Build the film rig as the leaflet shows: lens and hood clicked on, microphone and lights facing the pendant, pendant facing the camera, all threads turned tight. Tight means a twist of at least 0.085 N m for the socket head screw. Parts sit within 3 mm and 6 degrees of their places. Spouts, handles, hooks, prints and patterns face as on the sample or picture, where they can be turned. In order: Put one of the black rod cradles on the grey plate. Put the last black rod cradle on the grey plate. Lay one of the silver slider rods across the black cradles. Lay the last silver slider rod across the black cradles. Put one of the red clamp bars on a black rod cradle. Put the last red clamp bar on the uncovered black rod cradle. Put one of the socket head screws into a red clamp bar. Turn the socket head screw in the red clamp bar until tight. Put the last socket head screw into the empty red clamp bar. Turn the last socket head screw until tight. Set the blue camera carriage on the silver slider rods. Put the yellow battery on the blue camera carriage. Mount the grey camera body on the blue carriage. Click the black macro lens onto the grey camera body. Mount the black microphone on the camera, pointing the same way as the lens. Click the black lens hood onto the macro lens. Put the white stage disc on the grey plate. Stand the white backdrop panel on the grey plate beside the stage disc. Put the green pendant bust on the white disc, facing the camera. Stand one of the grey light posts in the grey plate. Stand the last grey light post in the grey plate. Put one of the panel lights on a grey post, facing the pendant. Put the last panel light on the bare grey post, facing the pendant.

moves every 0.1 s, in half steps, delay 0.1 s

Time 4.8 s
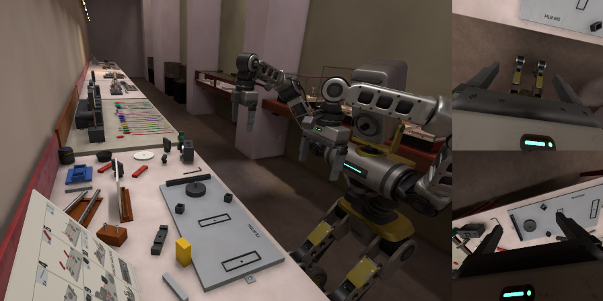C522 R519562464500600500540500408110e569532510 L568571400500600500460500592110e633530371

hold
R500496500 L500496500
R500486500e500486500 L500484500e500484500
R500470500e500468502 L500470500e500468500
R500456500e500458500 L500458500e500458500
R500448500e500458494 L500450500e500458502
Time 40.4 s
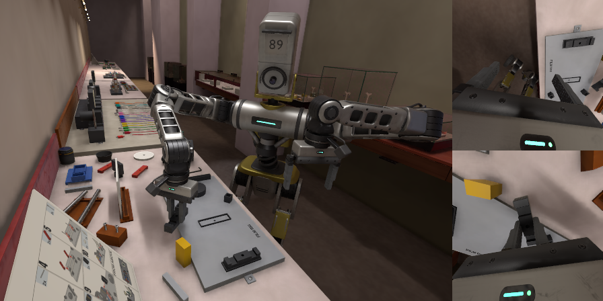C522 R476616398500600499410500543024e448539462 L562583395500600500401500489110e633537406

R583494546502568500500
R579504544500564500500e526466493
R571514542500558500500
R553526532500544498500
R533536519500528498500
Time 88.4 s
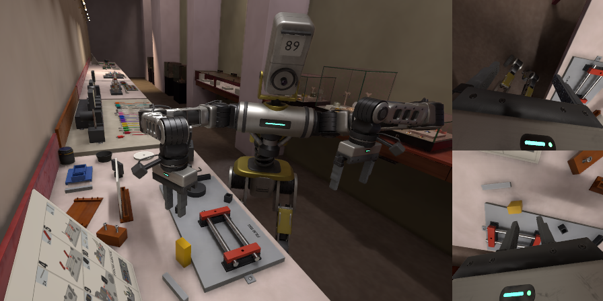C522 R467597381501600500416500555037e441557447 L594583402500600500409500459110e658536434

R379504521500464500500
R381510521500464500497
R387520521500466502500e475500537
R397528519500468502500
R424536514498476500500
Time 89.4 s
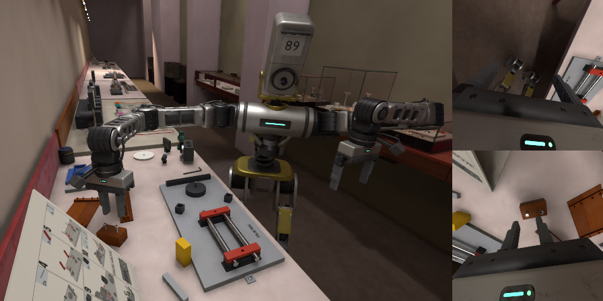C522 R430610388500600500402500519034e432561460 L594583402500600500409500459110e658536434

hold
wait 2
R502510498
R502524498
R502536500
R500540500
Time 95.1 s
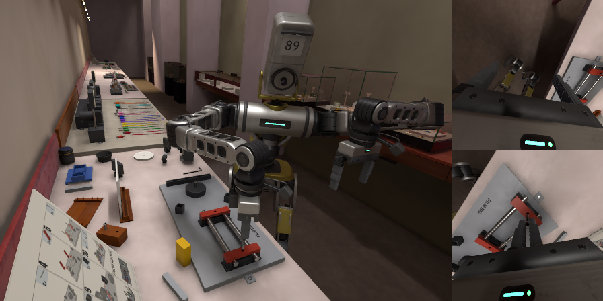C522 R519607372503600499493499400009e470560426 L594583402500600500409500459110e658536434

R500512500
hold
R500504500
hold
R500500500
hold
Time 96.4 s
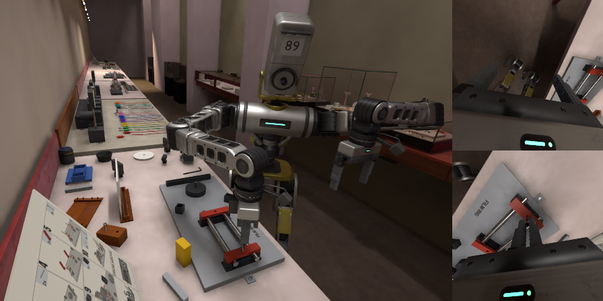C522 R519611372502600499493499400009e470562426 L594583402500600500409500459110e658536434

hold
hold
R500500500
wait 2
R500508500
R500516500
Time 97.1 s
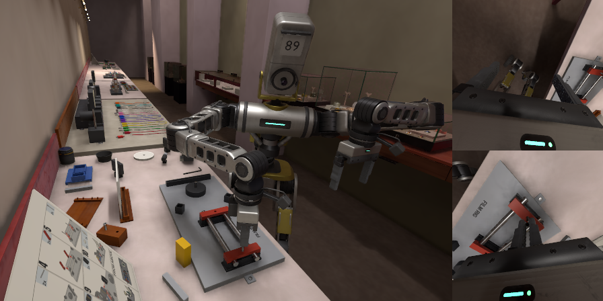C522 R519613372502600499493499400009e470562426 L594583402500600500409500459110e658536434

R500520500
R500518500
R500516500
R500514500
hold
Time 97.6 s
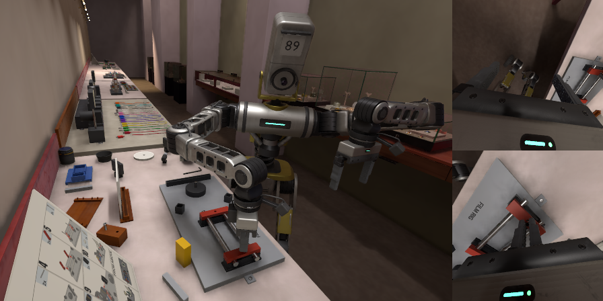C522 R519618372502600499493499400009e470565426 L594583402500600500409500459110e658536434

R500502500
hold
hold
R500500500500500500511
R500500500500494500500
R500500500500462504500
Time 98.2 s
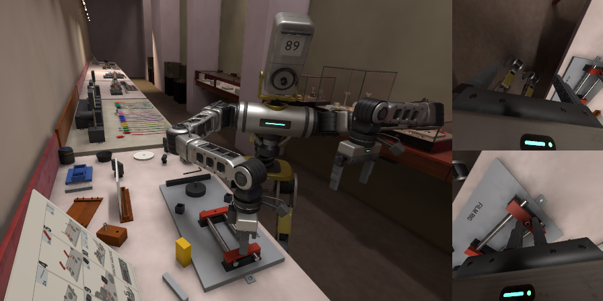C522 R519618372502600499495499400020e470565426 L594583402500600500409500459110e658536434

R498498500502428506500
R498498500502412504500
R500500500500410500500
R500500500500410500500
R500500500500410500500
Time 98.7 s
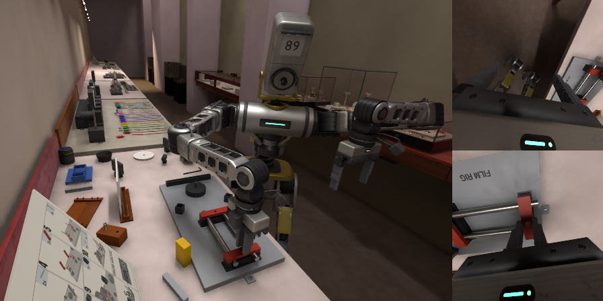C522 R519618372500600500565500424020e471564425 L594583402500600500409500459110e658536434

R500500500500410500500
R500500500500410500500
R500500500500408500500
R500500500500408500500
R500500500500410500500
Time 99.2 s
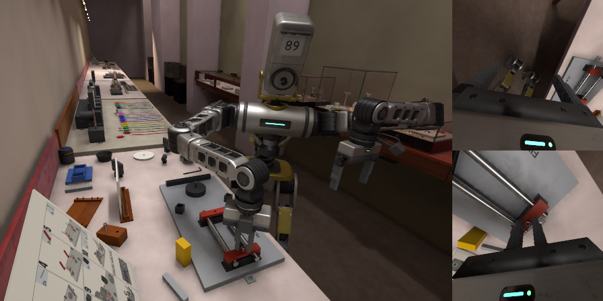C522 R519618372500600500600500498020e471564425 L594583402500600500409500459110e658536434

R500498500500414500500
R500500500500428500500
R500500500500448500500
R500500500500472500500
hold
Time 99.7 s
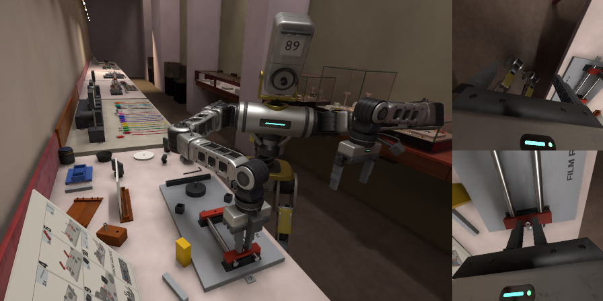C522 R519618372500600500585500552020e471564425 L594583402500600500409500459110e658536434

hold
R500500500500516500481
R500500500500536500500
R498500500500572500500
R498502500500602500500
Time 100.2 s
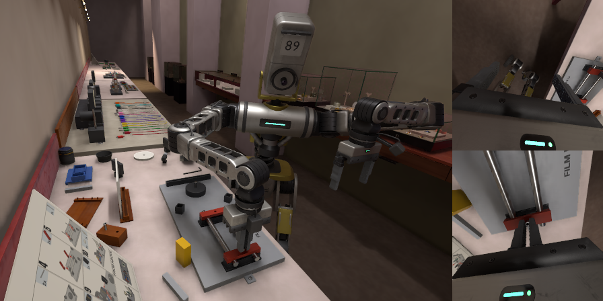C522 R519618372500600500596500527008e471564425 L594583402500600500409500459110e658536434

R498502500500618500500
R498502498500622500500
R498502498500620500500
R498502500500620500500
R498502500500622502500
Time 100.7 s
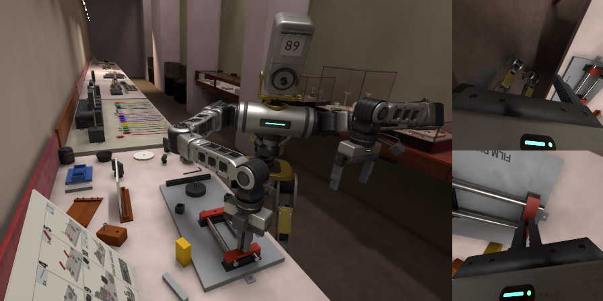C522 R519618372500600500575500434008e471564425 L594583402500600500409500459110e658536434

R498502500500622502500
R496502500500620500500
R496502500500620500500
R496502500500622500500
R496502500500622502500
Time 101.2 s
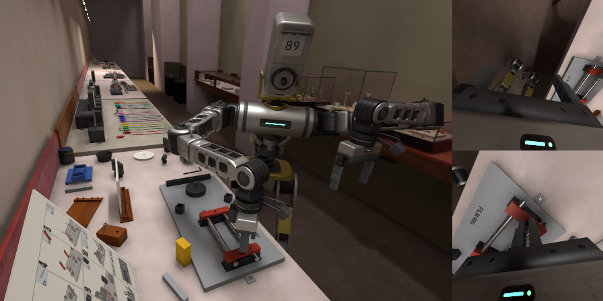C522 R519618372500600500474500404008e471565425 L594583402500600500409500459110e658536434

R498502500500620502500
R498502502500620500500
R498502502500622500500
R498502502502622500500
R498502502502620500500
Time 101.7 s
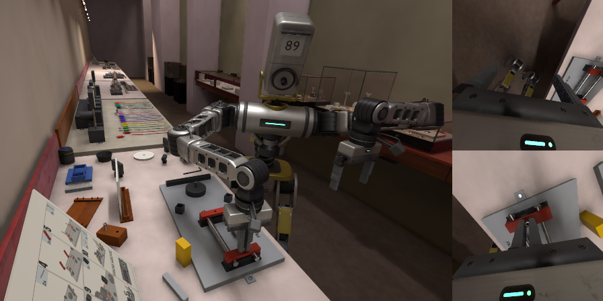C522 R519618371500600499402500482008e471566425 L594584402500600500409500459110e658536434

R498502502500620502500
R498502502500620502500
R498502502502620500500e500498500
R498502502502622500500
R500502502500622500500
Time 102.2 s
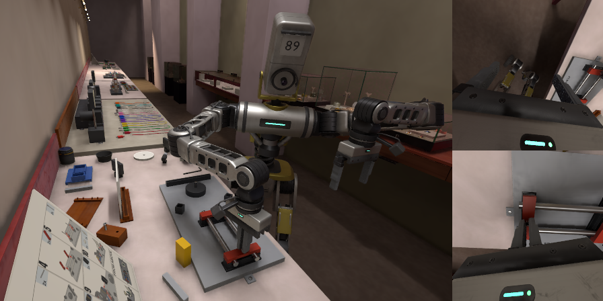C522 R519618371500600500450500587008e471566425 L594584402500600500409500459110e658536434

R500502502500620500500
R500502500500618500500
R500502500500602500500
R500502500500580500500
R500502500500546500500
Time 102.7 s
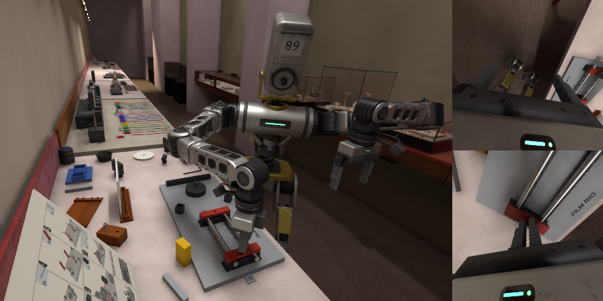C522 R519618372500600500538500592008e471567425 L594583402500600500409500459110e658536434

hold
hold
hold
R500502500500484500511
R500502500500462500500
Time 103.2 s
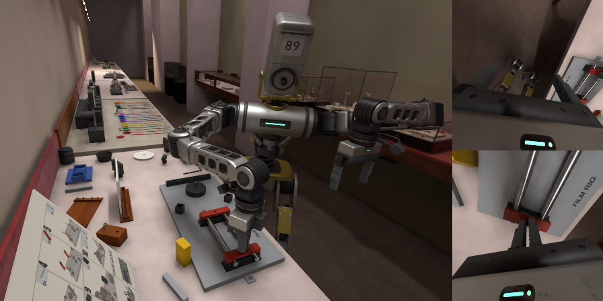C522 R519618372500600500547500588019e471568425 L594583402500600500409500459110e658536434

R500500500500428500500
R500498500500398500500
R500498500500382500500
R500500500500378500500
R500500500500378500500
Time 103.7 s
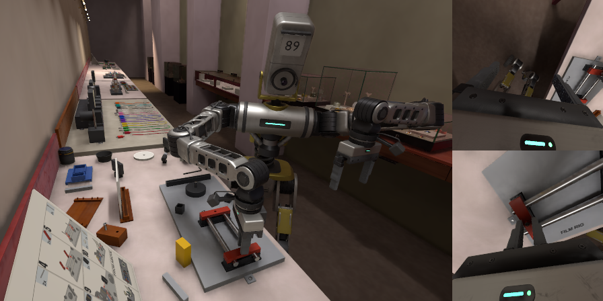C522 R519618372500600500470500595019e471567425 L594583402500600500409500459110e658536434

R500500500500380500500
R500500498500380500500
R500500498500380500500
R500500500500380500500
R500500500500378500500
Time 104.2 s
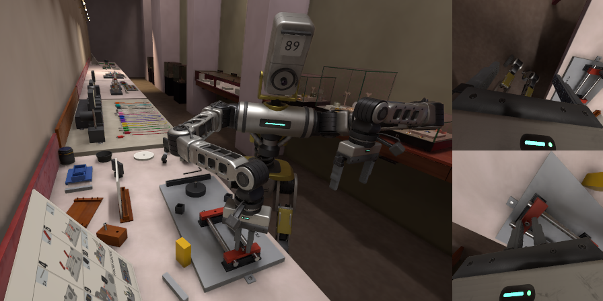C522 R519618372500600500400500504019e471566425 L594583402500600500409500459110e658536434

R500500500500378500500
R500500500500380500500
R500500500500380500500
R500500500500380500500
R500500500500380500500
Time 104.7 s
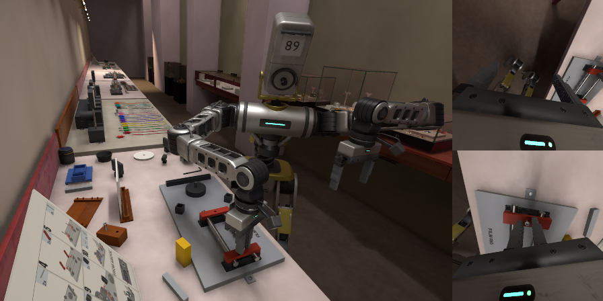C522 R519618372500600500453500412019e471565425 L594583402500600500409500459110e658536434

R500500500500378500500
R500500500500378500500
R500500500500380500500
R500500500500380500500
R500500500500380500500
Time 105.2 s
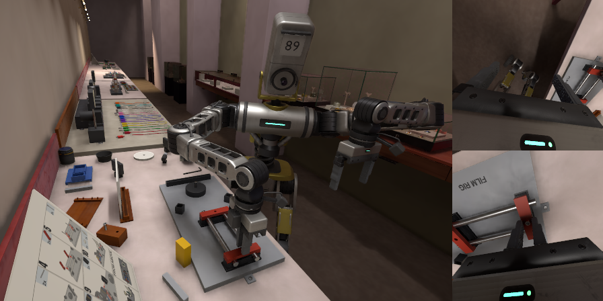C522 R519618372500600500559500419019e471564425 L594583402500600500409500459110e658536434

R500500500500378502500
R500500500500378502500
R502500500502380500500
R500500500502384500500
R500500500500398500500
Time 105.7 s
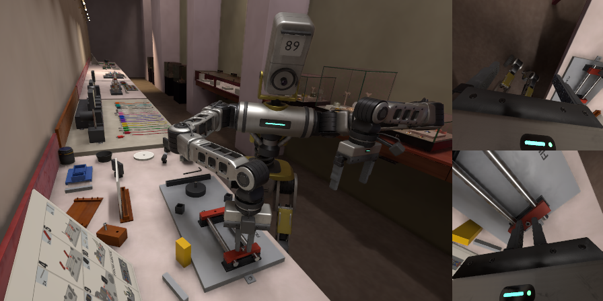C522 R519618372500600500599500517019e471564425 L594583402500600500409500459110e658536434

R500500500500422500500
R500500500500470500500
R500500500500518500482
R500500500500568500500
R500500500500604500500
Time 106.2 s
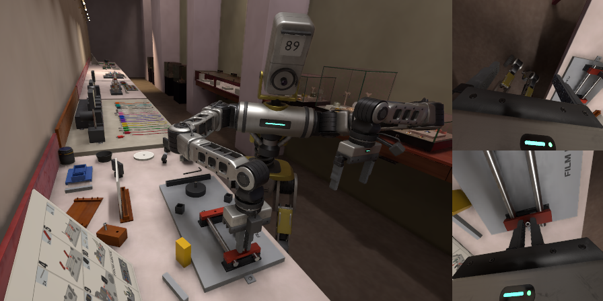C522 R519618372500600500596500527009e471564425 L594583402500600500409500459110e658536434

R498500500500618500500
R498500500500620500500
R498500500500620500500
R498500500500622500500
R498500500500622502500
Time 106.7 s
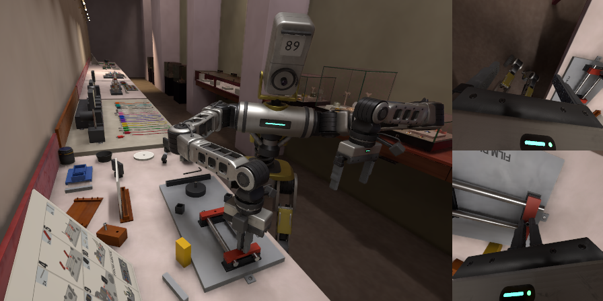C522 R519618372500600500567500426009e471565425 L594583402500600500409500459110e658536435

R498500500500620502500
R498500500500620500500
R498500500500622500500
R498500500500622502500
R498500500500620502500
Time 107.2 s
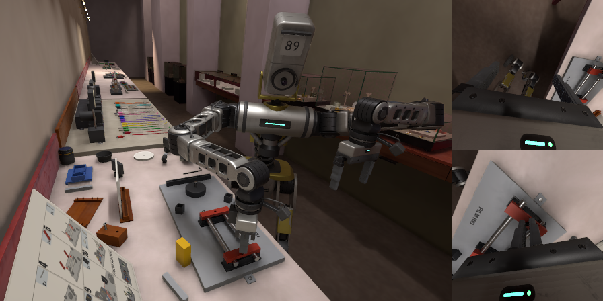C522 R519618372500600500463500407009e471565425 L594583402500600500409500459110e658536434

R498500500500620500500
R498500502500622500500
R498500502500622502500
R498500502500620502500
R498500502500620500500
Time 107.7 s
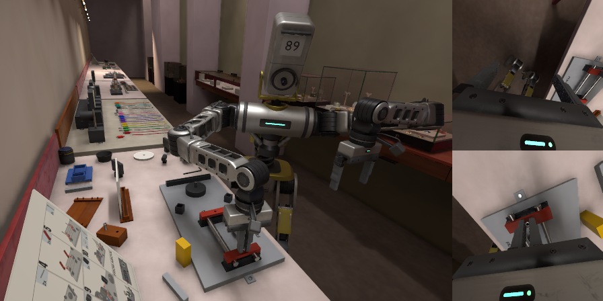C522 R519619371500600500400500493009e471566425 L594584402500600500409500459110e658536434

R498500502500620500500
R498500502500620500500
R498500502500622500500
R498500502502622500500e502496498
R498500502502620500500
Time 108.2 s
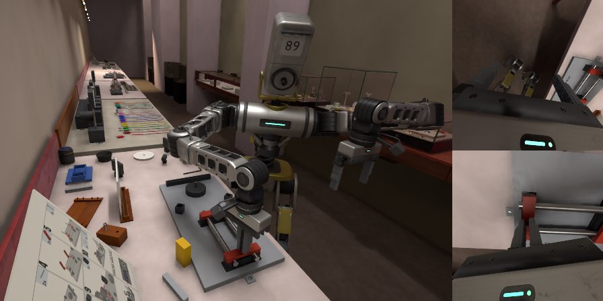C522 R519619371500600500441500581009e471567425 L594584402500600500409500459110e658536434

R500500502500620500500
R500500500500618502500
R500500500500602500500
R500500500500580500500
R498500500500546500500
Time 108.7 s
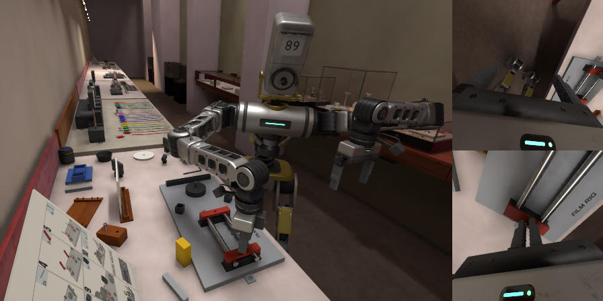C522 R519619372500600500544500590009e471567425 L594583402500600500409500459110e658536434

hold
hold
R500500500500500500500
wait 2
R500500500500484500510
R500500500500464500500
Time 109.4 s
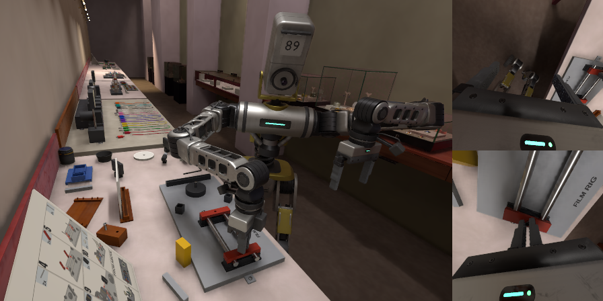C522 R519619372500600500546500589011e471567425 L594583402500600500409500459110e658536434

R500500500500428500500
R500500500500398500500
R500500500500382500500
R500500500500380500500
R500500500500380500500
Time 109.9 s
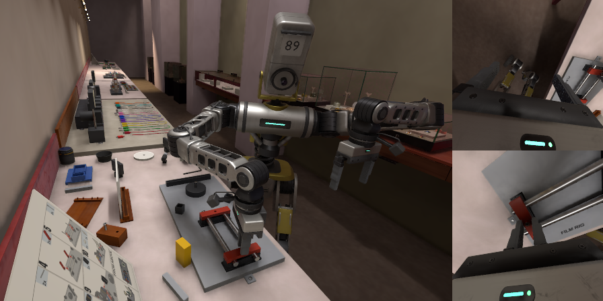C522 R519619372500600500460500592019e471567425 L594583402500600500409500459110e658536434

R500500500500378500500
R500500500500378500500
R500500500500380500500
R500500500500380500500
R500500500500380500500
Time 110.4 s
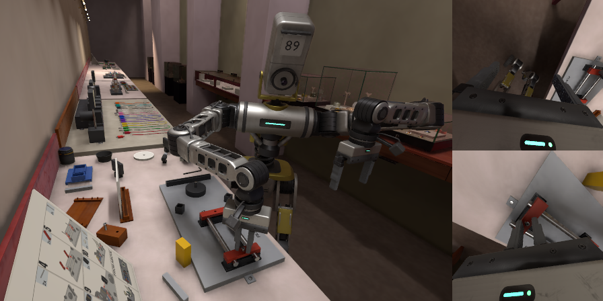C522 R519619372500600500400500504019e471566425 L594583402500600500409500459110e658536434

R500500500500378500500
R500500500500378500500
R500500500500380500500
R500500500500380500500
R500500500500380500500
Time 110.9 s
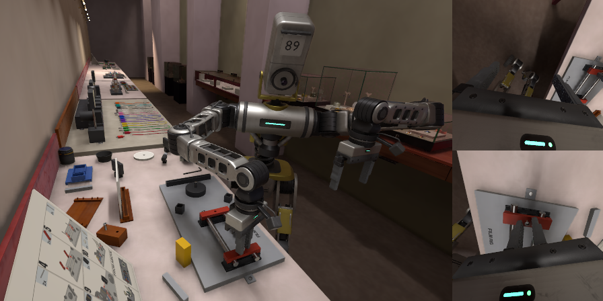C522 R519619372500600500453500412019e471565425 L594583402500600500409500459110e658536434

R500500500500380500500
R500500500500378500500
R500500500500378500500
R500500500500380500500
R500500500502380500500
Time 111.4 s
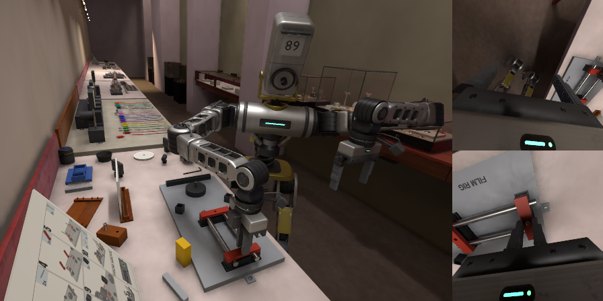C522 R519619372500600500559500419019e471564425 L594583402500600500409500459110e658536434

R500500500502380500500
R500500500500378500500
R500500500500378500500
R500500500500382500500
R500500500500398500500
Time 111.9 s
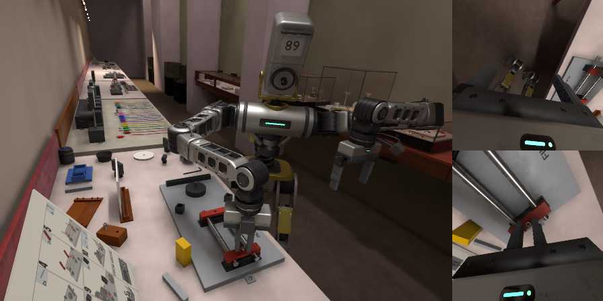C522 R519619372500600500598500518019e471564425 L594583402500600500409500459110e658536434

R500500500500424500500
R500498500500470500500
R500500500500518500482
R500500500500568500500
R500500500500604500500
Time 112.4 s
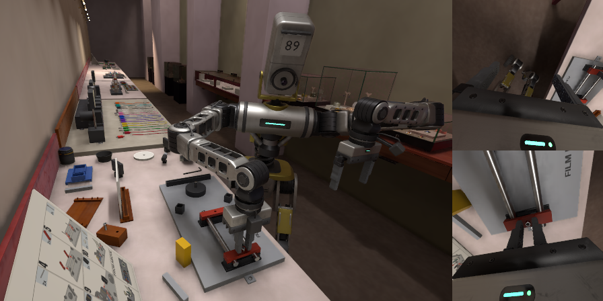C522 R519619372500600500596500527009e471564425 L594583402500600500409500459110e658536434

R498500498500618500500
R498500498500620500500
R498500498500622502500
R498500498500622502500
R498500498500622500500
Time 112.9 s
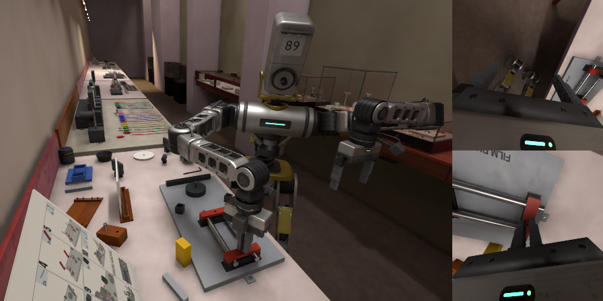C522 R519619372500600500567500426009e471565425 L594583402500600500409500459110e658536434

R496500500498620500500
R496500500500620502500
R496500500500622502500
R496500500500622502500
R496500500500622500500
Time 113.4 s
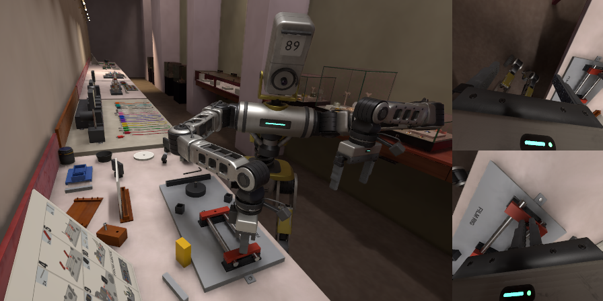C522 R519619371500600500463500407009e471565425 L594583402500600500409500459110e658536434

R496500502500620500500
R496500502500620502500
R496500502500622502500
R498500502500622502500
R498500502502620500500
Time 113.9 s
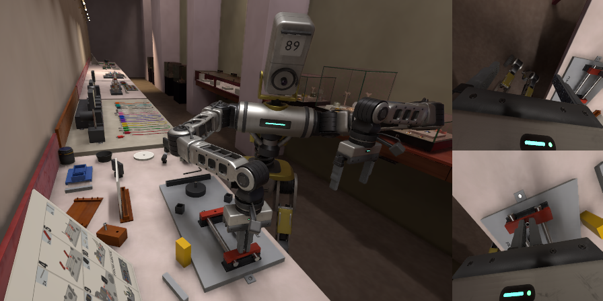C522 R519619371500600499400500493009e471566425 L594584402500600500409500459110e658536434

R498500502502620500500
R498500502500622500500
R498500502500622500500
R500500502500620500500
R500500502500620500500e500498500
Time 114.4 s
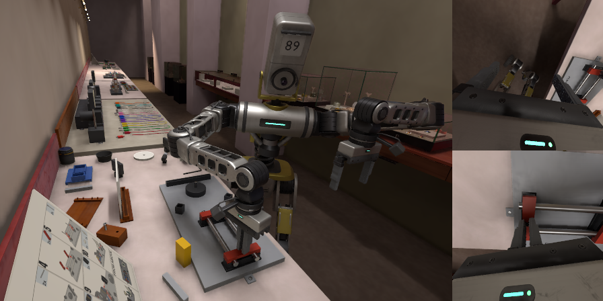C522 R519619371500600500450500587009e471567425 L594583402500600500409500459110e658536434

R500500502500620500500
R500500502500618500500
R500500500500602500500
R500500500500580500500
R500500500500546500500
